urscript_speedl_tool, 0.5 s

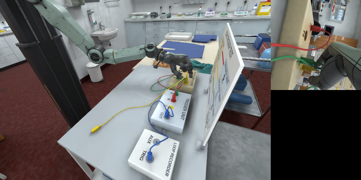R 245 349 568, 21 42 -88, 98 -15 16, 13, tips 20 34 149, 20 79 150, 8 52 89, -14 49 80. Base. Camera 433, -5 59 80, 100 8 0

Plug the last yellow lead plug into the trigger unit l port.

speedl(in_tool([-0.096, -0.066, -0.083, 0.17, 0.04, 0.07]), a=5)
rq_move(229)
set_thumb([0.000, 0.000, 0.000])
set_index([0.000, 0.000, 0.000])
set_middle([0.000, 0.000, 0.000])
set_ring([0.000, 0.000, 0.000])
set_base([0.000, 0.000, 0.000])
